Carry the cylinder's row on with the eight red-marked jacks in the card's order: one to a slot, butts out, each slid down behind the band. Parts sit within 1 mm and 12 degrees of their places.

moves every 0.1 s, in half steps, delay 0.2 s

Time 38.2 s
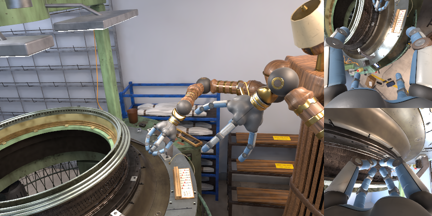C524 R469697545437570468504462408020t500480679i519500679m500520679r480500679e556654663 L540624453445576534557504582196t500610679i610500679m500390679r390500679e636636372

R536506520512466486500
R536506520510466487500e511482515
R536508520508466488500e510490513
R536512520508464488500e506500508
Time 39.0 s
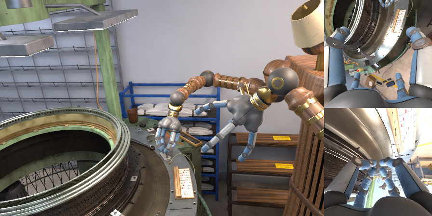C524 R486702553471585456545472415020t500480679i519500679m500520679r480500679e562647672 L540624453445576534557504582196t500610679i610500679m500390679r390500679e636635372

R535516518502466488500
R532516515500468489500e495518493
R527514513501474491500
R521510509501482493500
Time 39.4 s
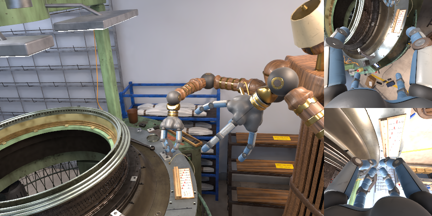C524 R494706557490588453563469429020t500480679i519500679m500520679r480500679e564652673 L540624453445576534557504582196t500610679i610500679m500390679r390500679e636635372

R512504504500490496500
hold
hold
R504514494502500499500
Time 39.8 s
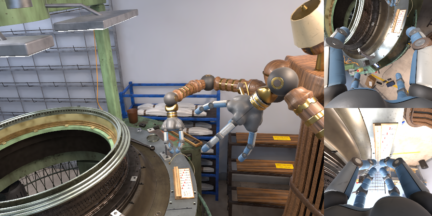C524 R499708558501588452571466439020t500480679i519500679m500520679r480500679e564655673 L540624453445576534557505582196t500610679i610500679m500390679r390500679e636635372

R503530486
R501546482
R502554484e493528488
R504552490e493522488
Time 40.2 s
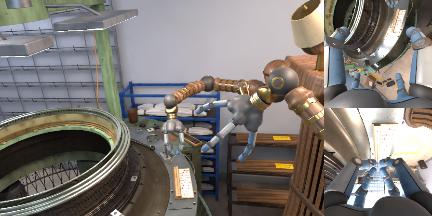C524 R499712557502588453571466439020t500480679i519500679m500520679r480500679e563656672 L540624453445576534557505582196t500610679i610500679m500390679r390500679e636635372

R505542496t500503500i496500500m500497500r503500500
R504528498t500505500i494500500m500495500r505500500
R503516501t500505500m500495500r505500500
Rt500505500i493500499m500495500r506500500
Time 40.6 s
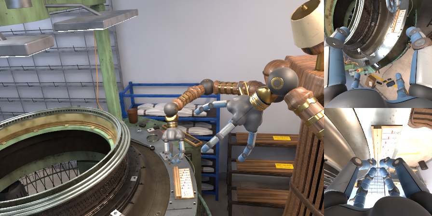C524 R499723554502588453571466439019t500481679i519500679m500520679r480500679e562662670 L540625453445576534557504582196t500610679i610500679m500390679r390500679e636635372

Rt500505500i494500499m500495500r506500500
Rt500505500i494500500m500495500r506500500
Rt500505500i494500500m500494500r506500500
Rt500506499m500499499r501500499
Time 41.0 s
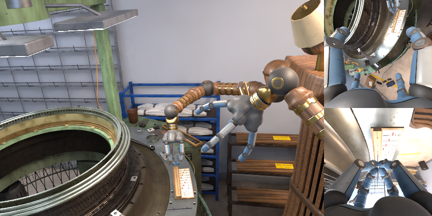C524 R499725554502588453571466439008t500487679i512500679m500514679r486500680e562663670 L540624453445576534557505582196t500610679i610500679m500390679r390500679e636635372

Rt500504497i494500496m500494496r506500496
Ri493499495m500493495r507500495
R503494501
R503486501t500504498
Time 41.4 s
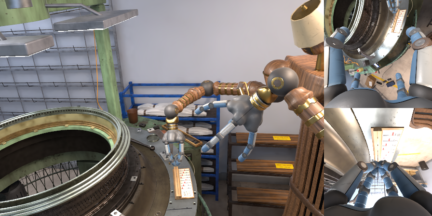C524 R499725554502588453571466439005t500489680i511501681m500514680r487500680e562663670 L540624453445576534557504582196t500610679i610500679m500390679r390500679e636635372

R503474501
R503460501
R503452501e491472495
R504452500i494500497e491470495
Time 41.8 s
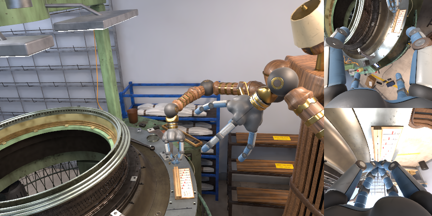C524 R499722554502588453571466439005t500489679i511500680m500513679r488500679e562662670 L540624453445576534557504582196t500610679i610500679m500390679r390500679e636635372

R504458500498506501500t500503498e498480501
R504470500493516503500e512498514
R501476502490524506500e519506520
R500478500488528507500e523502525
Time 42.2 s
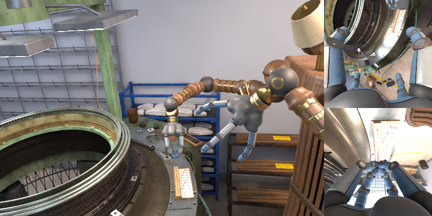C524 R499713554501588453570466437005t500489679i511500680m500513679r488500679e562656671 L540625453445576534557504582196t500610679i610500679m500390679r390500679e636635372

R498480496489530509500e523504523
R495480493489532509500e518504518
R491482489487532510500t500503498i495501497e514506514
R488484488489532509500e508504508
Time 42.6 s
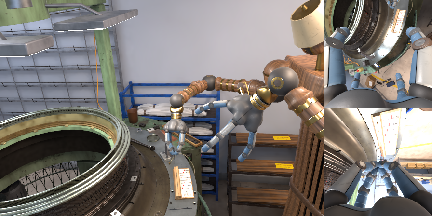C524 R498708553486584447558464427005t500488679i511500680m500513679r488500679e567656676 L540624453445576534557505582196t500610679i610500679m500390679r390500679e636635372

R486486486489532509500m499494497e503508503
R486488486489532511500e498512496
R485488485489532511500e491512489
R482490483491532510500r506501497
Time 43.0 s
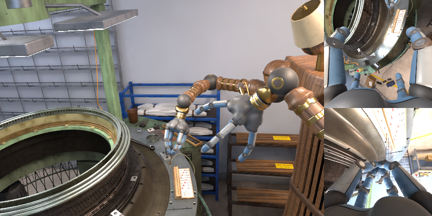C524 R494704550467578446541460418005t500488679i511500680m500513679r489500679e569657679 L540624453445576534557504582196t500610679i610500679m500390679r390500679e636635372

R481492480490534508500t500503498
R479494481492534508500
R479496481493534509500
R479496481493534509500i495500497
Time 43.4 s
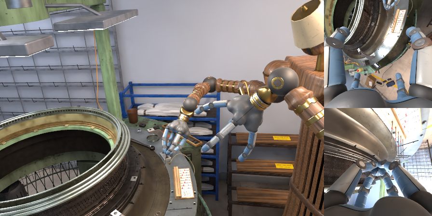C524 R489702547449571451522456413005t500488679i511501680m500513679r488500679e567661676 L540624453445576534557505582196t500610679i610500679m500390679r390500679e636636372

R479496481494534507500
R479498481494534507500
R482500482494536507500e463524442
R482502483496536506500
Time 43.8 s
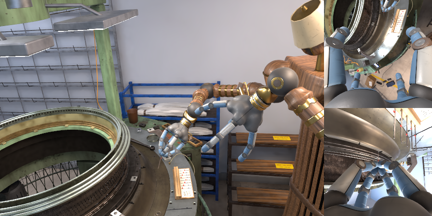C524 R483701542434566463502452412005t500488679i511500679m500513679r488500679e561668667 L540624453445576534557505582196t500610679i610500679m500390679r390500679e636636372

R485502485495536504500
R488504486495536504500
R488502488495534504500m499495497
R494504490494532502500
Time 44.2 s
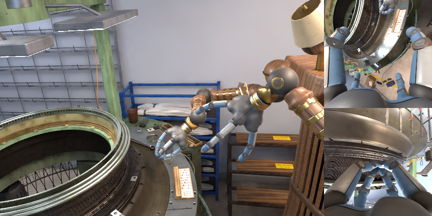C524 R478701539424562479481448417005t500488679i511500679m500513679r489500679e553673655 L540625453445576534557505582196t500610679i610500679m500390679r390500679e636635372

R497504493494530502500e475510445
R498502496497524503500
R502500499498516501500
R503498503498506501500i496501497
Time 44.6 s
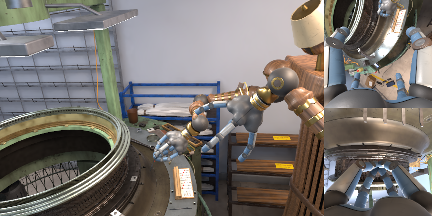C524 R476702536420559495463444426005t500488679i511500679m500513679r489500679e548677642 L540625453445576534557504582196t500610679i610500679m500390679r390500679e636635372

hold
hold
hold
R501500502
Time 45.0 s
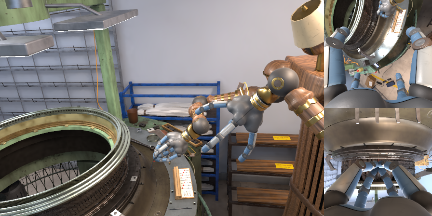C524 R476702536419559500458443430005t500488679i511501679m500513679r489500679e546677638 L540625453445576534557504582196t500610679i610500679m500390679r390500679e636635372

hold
hold
R502500504
Rt500502498
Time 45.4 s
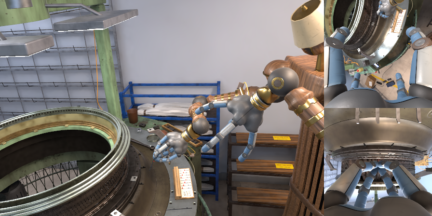C524 R476703536419559500458443429005t500488679i511501679m500513679r489500679e546677638 L540625453445576534557504582196t500610679i610500679m500390679r390500679e636635372

hold
hold
R482486503502502499500
R456474503503502501500t500503499
R436468503503502501500e484466483
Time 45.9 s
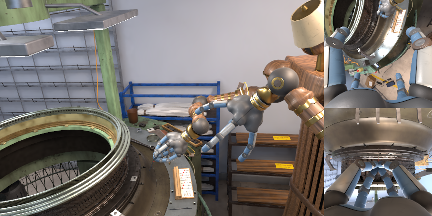C524 R475703536419559500458443429005t500488678i511501679m500513679r489500679e546678638 L540624453445576534557504582196t500610679i610500679m500390679r390500679e636635372

R424468503504502500500
R421468502504502500500
R428474504503500501500
R446484505503500503500
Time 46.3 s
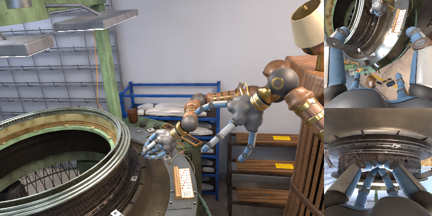C524 R459696536419559504457445428005t500488678i511501679m500513679r489500679e543671634 L540625453445576534557505582196t500610679i610500679m500390679r390500679e636635372

R463490504e492488482
R476494504497498503500r505501497e497494493
R484498502495498504500
R489500505493498505500
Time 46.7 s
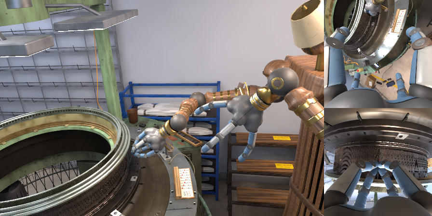C524 R448693536419558505457446428005t500488678i511501679m500513679r489500679e541667630 L540624453445576534557505582196t500610679i610500679m500390679r390500679e637635372

R493498505494496507500
R495498504498498510500
R497498503505500511500
R498496501507502512500
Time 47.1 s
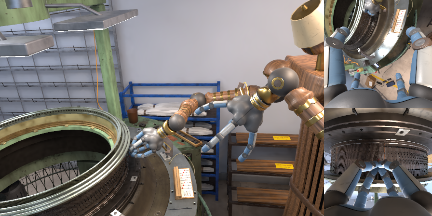C524 R445693537416555502460442429005t500488678i511501679m500513679r488500679e542669632 L540624453445576534557504582196t500610679i610500679m500390679r390500679e637635372

R498496501507502512500
R496498502507502512500
R497500503506502510500
R495500504500500511500
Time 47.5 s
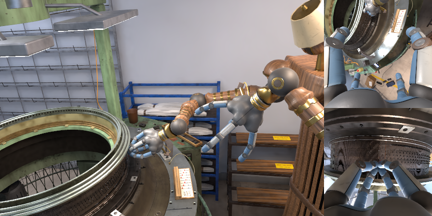C524 R443692536412547505465442426005t500488678i511501679m500513679r488500679e542669631 L540625452445576534557504582196t500610679i610500679m500390679r390500679e637635372

R493500505495496509500
R496500506495498504500
hold
R500496504498500501500t500502498
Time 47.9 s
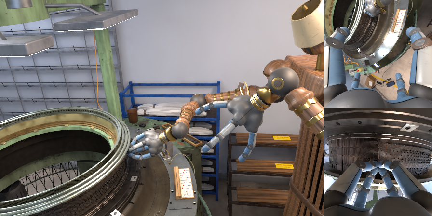C524 R442693536409541504469440426005t500488679i511500679m501512679r489499679e542671631 L540624453445576534557504582196t500610679i610500679m500390679r390500679e637635372

Ri496500497m498496497
R500498504i496500498
R495500504500500504500r504502498
R489504505499498509500e500502500
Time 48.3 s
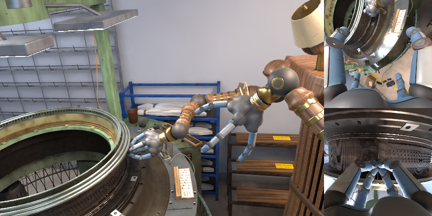C524 R442693536409540504470439427005t500487678i511500679m501512678r489499679e543672632 L540625453445576534557504582196t500610679i610500679m500390679r390500679e637635372

R485508506499498509500
R487510505499498507500
R489512505498500505500
R493510505499500503500m498496498
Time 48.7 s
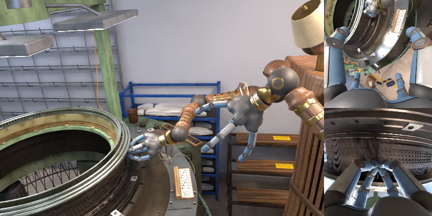C524 R440695536406535503474437426006t500487678i511500679m500512678r489499679e543673632 L540624453445576534557504582196t500610679i610500679m500390679r390500679e636635372

R499506503t500500499i500500499m498499499r501502499
Rt500494500i507500500m498504500r495502499
Rt500491501i511500501m499508501r491502500
Ri510500501m499508501r491502500
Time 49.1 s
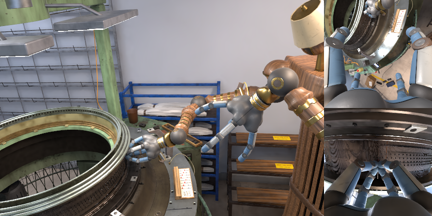C524 R438697536406533503476437427007t500487678i511500679m499513678r488500679e543675632 L540625453445576534557504582196t500610679i610500679m500390679r390500679e636635372

Ri506500501r491501501
Rt500499500i502500500m501503500r492501502
Rr492501502
R504496505t500501500i499500500m501501500
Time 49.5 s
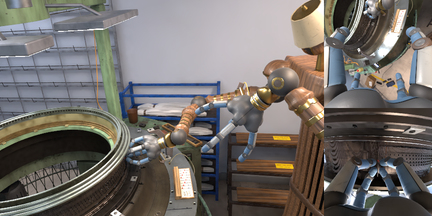C524 R438697536406533503476436427022t500479679i521500679m499520679r483499677e543675632 L540624453445576534557504582196t500610679i610500679m500390679r390500679e637635372

R517496504r493503502
R525496503500500496500i499500500m500499500r495504502
R520498502t500501500
Rr503500500
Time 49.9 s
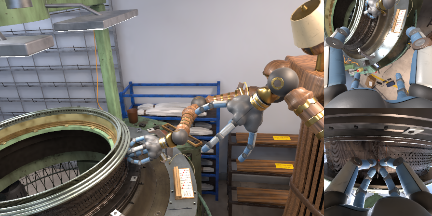C524 R440697537406533503476436427022t500479679i521500679m500521679r477500679e544676633 L540625453445576534557504582196t500610679i610500679m500390679r390500679e636635372

Rr504499499
hold
hold
Rr502499500
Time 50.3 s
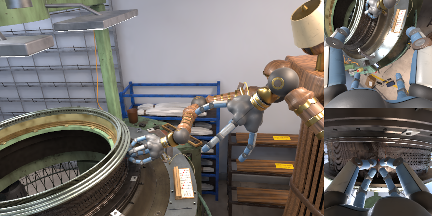C524 R442697537406534503475437427021t500480679i520500679m500520679r478501679e544676633 L540625453445576534557504582196t500610679i610500679m500390679r390500679e637635372

R503496503
R504496505
hold
hold
hold
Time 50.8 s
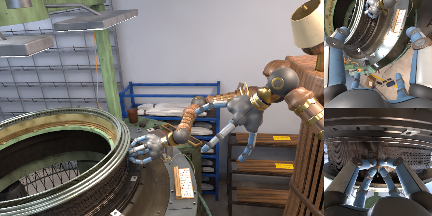C524 R442697537406534503475437427021t500480679i520500679m500520679r480500679e544676633 L540624453445576534557504582196t500610679i610500679m500390679r390500679e636635372

R508506510496498495500
R511512517492498490500
R507508521492500492500
R499502520
R489500511e498492501
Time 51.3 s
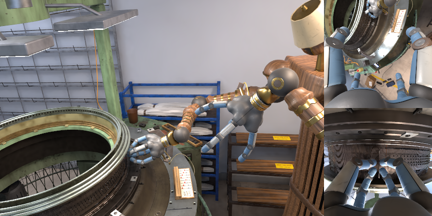C524 R443699538407538501473436428020t500480679i520500679m500520679r481500679e545677636 L540625452445576534557504582196t500610679i610500679m500390679r390500679e636635372

R483500505
R481502501
R486504502
R493504503
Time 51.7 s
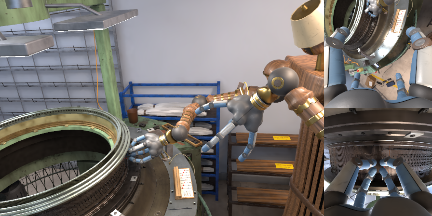C524 R441699540408539501472435429020t500480679i520500679m500520679r481500679e545676637 L540624453445576534557505582196t500610679i610500679m500390679r390500679e637635372

R500502504
R510500502
R518496497
R521494487
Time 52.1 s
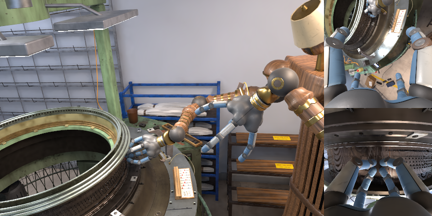C524 R438700540408539501472435429020t500480679i520500679m500520678r481500679e545677636 L540625453445576534557504582196t500610679i610500679m500390679r390500679e637635372

R518494482
R512496486
hold
hold
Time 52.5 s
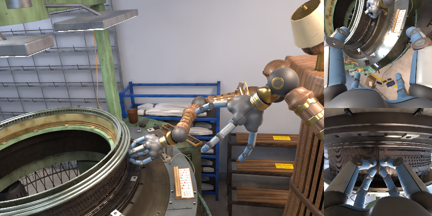C524 R442700537408539501472435429020t500480679i520500679m500520678r481500679e545677634 L540624453445576534557504582196t500610679i610500679m500390679r390500679e637635372

hold
hold
hold
R529498501e502500504
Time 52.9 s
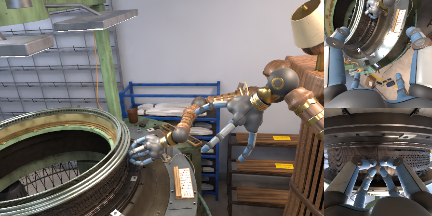C524 R442700537408539501472435429020t500480679i520500679m500520678r481500679e545677634 L540625453445576534557504582196t500610679i610500679m500390679r390500679e636635372

R551498503499498498500e505500513
R549496508504488490500
R540496514509478481500
R534494519510474476500
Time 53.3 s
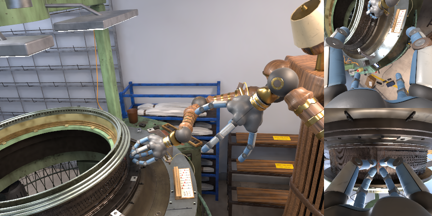C524 R448700537408540500472435429020t500480679i520500679m500520678r481500679e545677636 L540625452445576534557504582196t500610679i610500679m500390679r390500679e637635372

R531494517509474475500
R532494515512472476500
R534496514513472475500e508452536
R534496514514472477500e506446530
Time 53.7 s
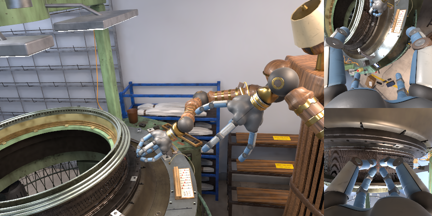C524 R456700539417554488476445420020t500480679i520500679m500520678r481500679e548671646 L540624453445576534557505582196t500610679i610500679m500390679r390500679e637635372

R532496515512472478500
R533496517513470479500
R535496516513470479500
R535498516514470481500
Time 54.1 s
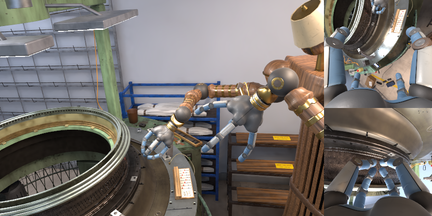C524 R463700541431569478486457411020t500480679i520500679m500520678r481500679e550660654 L540625453445576534557504582196t500610679i610500679m500390679r390500679e636636372

R534500514515468483500
R536500513513468484500
R537502515511468485500
R537504515510466487500
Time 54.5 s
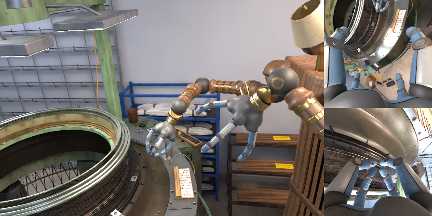C524 R471700544446580472502468405020t500480679i520500679m500520678r481500679e552653658 L540624453445576534557504582196t500610679i610500679m500390679r390500679e636636372

R538506514511464489500e506486510
R539506516509464490500
R539506516504464490500
R538510514501464491500
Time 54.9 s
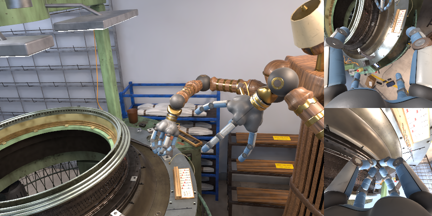C524 R479702546462587467525475406020t500480679i520500679m500520678r481500679e555649662 L540625453445576534557504582196t500610679i610500679m500390679r390500679e636636372

R538512514501464491500
R538510514499464492500
R538510513496464491500e507524506
R536512513496466491500e507522506
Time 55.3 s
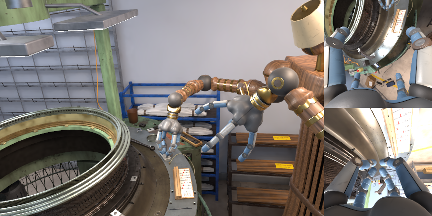C524 R488704549478589461548475416020t500480679i520500679m500520678r481500679e558652666 L540624453445576534557504582196t500610679i610500679m500390679r390500679e636636372

R533512512496468491500
R528512510494474492500
R520508507497482493500
R510502504498490496500
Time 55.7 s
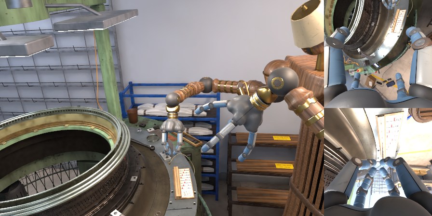C524 R496707552495589455566469432020t500480679i520500679m500520678r481500679e560658668 L540624453445576534557505582196t500610679i610500679m500390679r390500679e636635372

R507500501
hold
hold
R501512493
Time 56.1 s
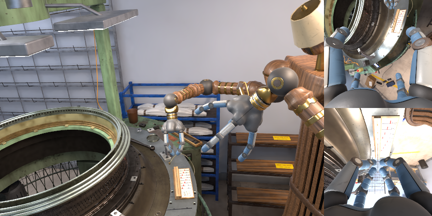C524 R499708552502588453571466439020t500480679i520500679m500520678r481500679e560661669 L540624453445576534557504582196t500610679i610500679m500390679r390500679e636635372

R501530482
R502546478e487520479
R502554478e490524480
R503552486e494526485
